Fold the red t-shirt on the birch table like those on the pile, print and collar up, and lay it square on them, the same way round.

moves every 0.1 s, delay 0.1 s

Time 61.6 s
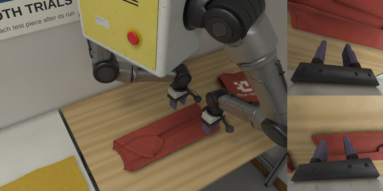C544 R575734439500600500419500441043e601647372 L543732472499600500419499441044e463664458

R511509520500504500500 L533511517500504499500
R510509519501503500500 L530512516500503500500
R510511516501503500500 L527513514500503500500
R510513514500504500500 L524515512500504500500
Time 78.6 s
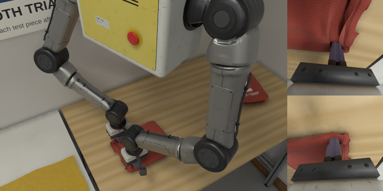C544 R492747400500600500414500450000e551661361 L473747431500600500413500450000e413652458

R494502497 L494502497
R494502496 L494502497
R497497497 L497497498
R499490499 L499490499
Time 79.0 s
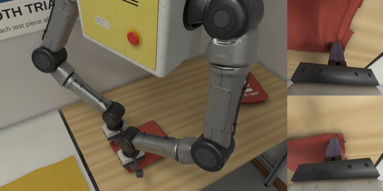C544 R489748398500600500414500450000e550662361 L470748430500600500413500450000e412652458

R500483500 L500483500
R501480500 L500480500
R502479501 L502479501
R504480503 L504480503
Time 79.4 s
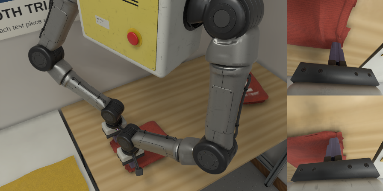C544 R488742398500600500414500450000e551661359 L470742429500600500413500450000e409650458

R505483503 L505483503
R504486503 L504486502
R502492502 L502492501
L501497501
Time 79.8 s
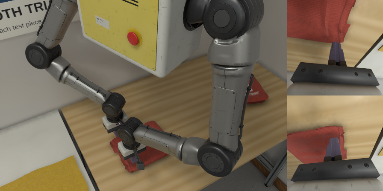C544 R490734399500600500414500450000e554660356 L472734430500600500413500450000e407648459

hold
hold
R500500500
R501500500500500500521 L501500500500500500521
R507499503 L507499503
